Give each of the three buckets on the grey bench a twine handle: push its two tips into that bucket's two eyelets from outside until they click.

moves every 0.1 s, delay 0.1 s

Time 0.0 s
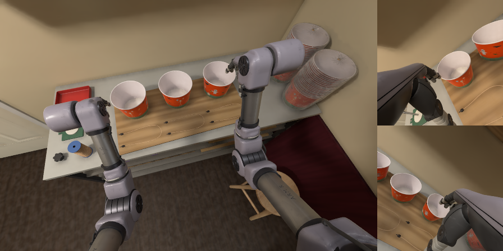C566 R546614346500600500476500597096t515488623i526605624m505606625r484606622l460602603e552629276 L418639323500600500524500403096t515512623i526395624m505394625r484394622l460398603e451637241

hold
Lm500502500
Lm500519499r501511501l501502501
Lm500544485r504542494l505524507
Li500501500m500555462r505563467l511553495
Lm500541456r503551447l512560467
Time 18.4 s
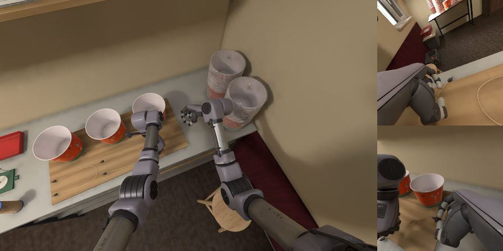C564 R494672339455581463450512586000t514536609i522554609m505545562r488543556l472540551e541642257 L452702309485599504438488578009t515471609i522436610m505457575r489460566l473462560e462625257

hold
hold
hold
hold
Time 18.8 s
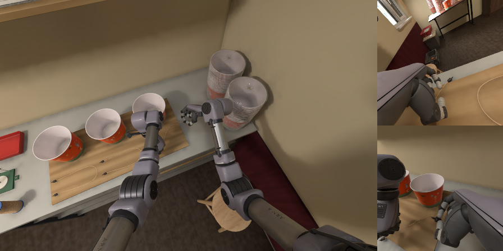C564 R494672339455581463450512586000t514536609i522554609m505545562r488543556l472540551e541642257 L452702309485599504438488578009t515471609i522436610m505457575r489460566l473462560e462625257

hold
R500500501 L501498500500496500500
R499499502 L503496501500491500500
R497496507 L506493502500483499500
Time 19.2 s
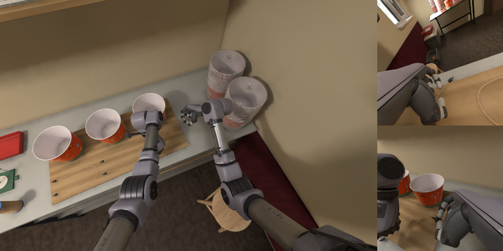C564 R494672339455581463450512586000t514536609i522554609m505545562r488543556l472540551e541642257 L453701309485599504435488575009t515471609i522436610m505457575r489460566l473462560e462625256

R495493513 L508491503499476499500
R493490518t508526482i499478482 L509490504499471499500
R492488521 L510492504499470499500
R492488522 L509495503500473499500
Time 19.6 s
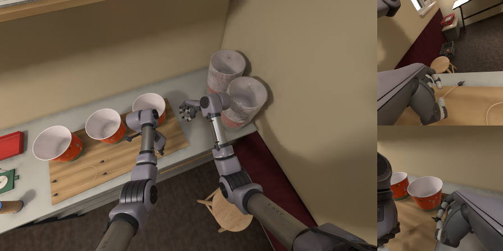C564 R492669345455581462450512586000t514536609i522554609m505545562r488543556l472540551e539639262 L456697310486599498413489548009t515471609i522436610m505457575r489460566l473462560e461628253

R493489521 L508498502500478499500
R495492515 L505499501500486499500
R497495510
R498498504 L500500500500498500500
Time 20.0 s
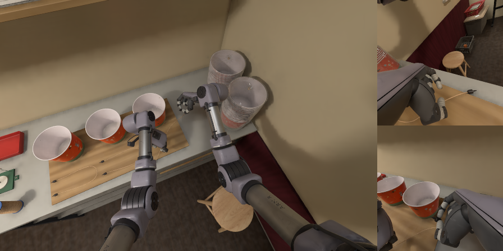C564 R489665352455581462450512586000t514536609i522554610m505545562r488543556l472540551e538634270 L459696311488599494403490523009t515471609i522436610m505457575r489460566l473462560e462632249

hold
hold
R500500500
hold
hold
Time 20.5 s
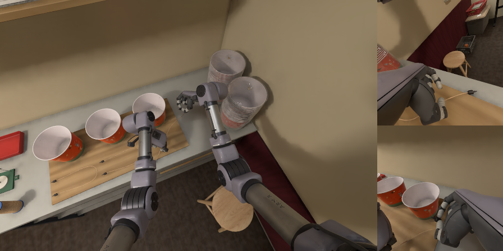C564 R489665353455581463450512586000t514536609i522554610m505545562r488543556l472540551e537633271 L459696311488599494403490522009t515471609i522436610m505457575r489460566l473462560e462632248

R499497503
R497494506
R494488513
R492483518
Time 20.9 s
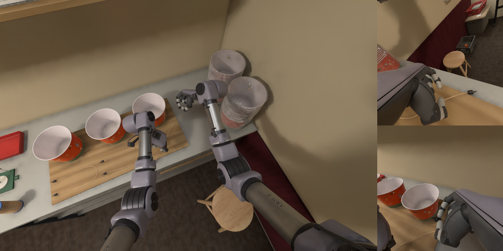C564 R488663354455581463450512586000t514536609i522554610m505545562r488543556l472540551e537632272 L459696311488599494403490522009t515471609i522436610m505457575r489460566l473462560e462632248

R491479521
R491480521
R492482519
R493485515
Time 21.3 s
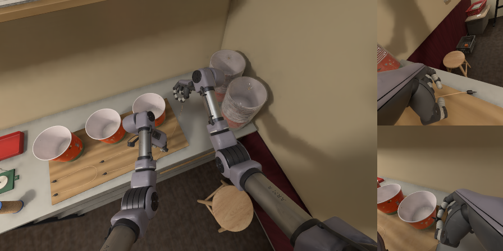C564 R484655363455581462450512586000t514536609i522554610m505545562r488543556l472540551e535624280 L459696311488599494403490522009t515471609i522436610m505457575r489460566l473462560e462632248

R496491509
R498496504
hold
R500499501
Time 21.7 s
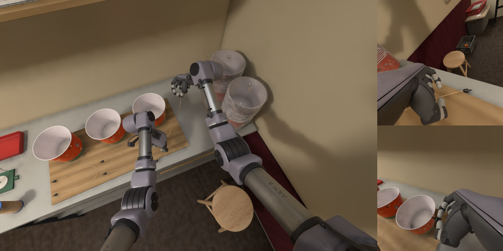C564 R482652366455581462450512586000t514536609i522554610m505545562r488543556l472540551e533619285 L459696311488599494403490522009t515471609i522436610m505457575r489460566l473462560e462632248

hold
hold
hold
hold
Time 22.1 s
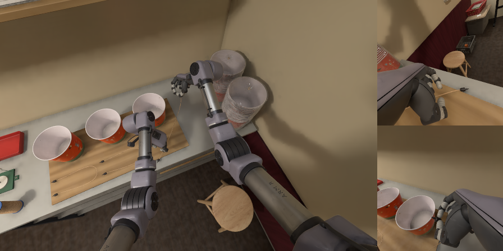C564 R482651366455581463450512586000t514536609i522554610m505545562r488543556l472540551e533619285 L459696311488599494403490522009t515471609i522436610m505457575r489460566l473462560e462632248

hold
hold
hold
hold
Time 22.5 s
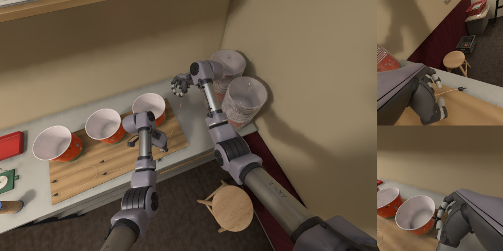C564 R482651366455581463450512586000t514536609i522554610m505545562r488543556l472540551e533619285 L459696311488599494403490522009t515471609i522436610m505457575r489460566l473462560e462632248

Rt508526481i498478483
hold
hold
hold
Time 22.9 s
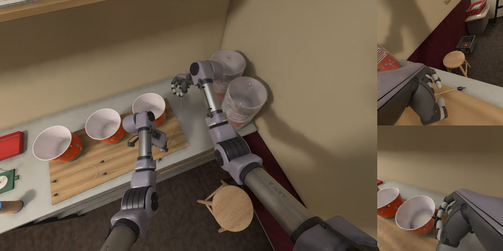C564 R482651366455581463450512586000t515536609i522555610m505545562r488543556l472540551e533619285 L459696311488599494403490522009t515471609i522436610m505457575r489460566l473462560e462632248

hold
R498499503502500501500
R497497506504500502500
R495495511507500503500
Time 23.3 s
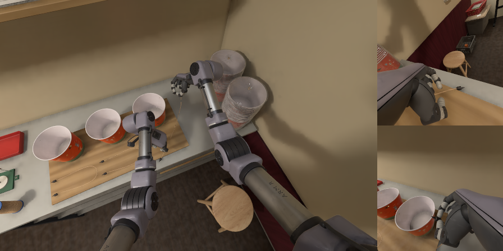C564 R482651367454581464450510586000t515536609i522555611m505545562r488543556l472540551e533619285 L459696311488599494403490522009t515471609i522436610m505457575r489460566l473462560e462632248

R493493516510500504500
R492492518511500505500
R492492518511500505500
R494495514508501504500i499477481
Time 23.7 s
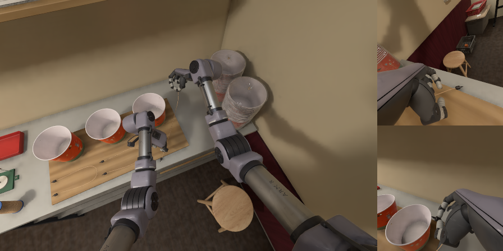C564 R479648374449582475450496586000t515537609i522555611m505545562r488543556l472540551e533617286 L459696311488599494403490522009t515471609i522436610m505457575r489460566l473462560e462632248

R496496509506501503500
R499499504
hold
hold
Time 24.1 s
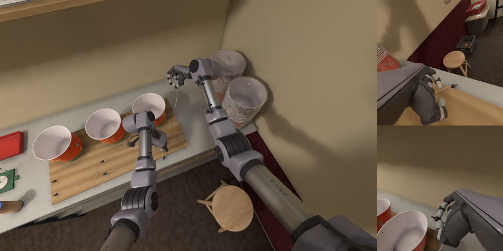C564 R477647378446582481451488586000t515537609i522555611m505545562r488543556l472540551e533616287 L459696311488599494403490522009t515471609i522436610m505457575r489460566l473462560e462632248

hold
hold
hold
hold
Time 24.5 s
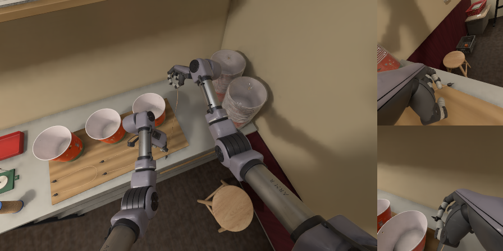C564 R477647378446582481451488586000t515537609i522555611m505545562r488543556l472540551e533616287 L459696311488599494403490522009t515471609i522436610m505457575r489460566l473462560e462632248

hold
hold
hold
hold
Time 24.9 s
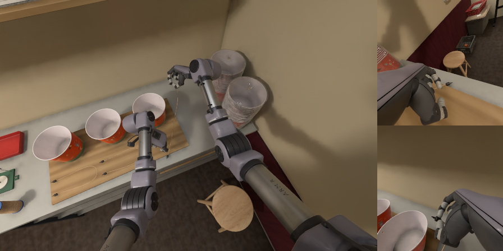C564 R477647378446582481451488586000t515537609i522555611m505545562r488543556l472540551e533616287 L459696311488599494403490522009t515471609i522436610m505457575r489460566l473462560e462632248

hold
hold
hold
hold
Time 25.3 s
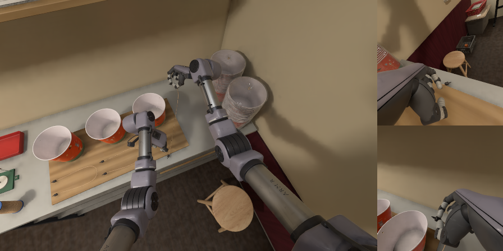C564 R477647378446582481451488586000t515537609i522555611m505545562r488543556l472540551e533616287 L459696311488599494403490522009t515471609i522436610m505457575r489460566l473462560e462632248

hold
hold
hold
hold
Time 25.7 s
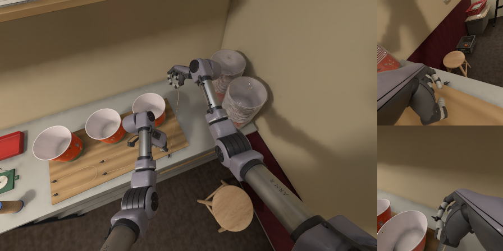C564 R477647378446582481451488586000t515537609i522555611m505545562r488543556l472540551e533616287 L459696311488599494403490522009t515471609i522436610m505457575r489460566l473462560e462632248

hold
hold
hold
R499496500
R498491499
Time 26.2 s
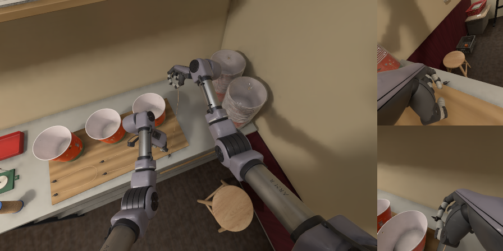C564 R477647378446582481451488586000t515537609i522555611m505545562r488543556l472540551e533616287 L459696311488599494403490522009t515471609i522436610m505457575r489460566l473462560e462632248

R496483499
R495477498
R495473498
R496474498
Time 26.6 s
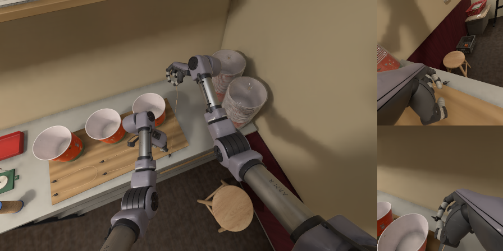C564 R476641377446582481451488586000t515537609i522555611m505545562r488543556l472540551e532615287 L459696311488599494403490522009t515471609i522436610m505457575r489460566l473462560e462632248

R497480499
R497486499500499500500
hold
hold
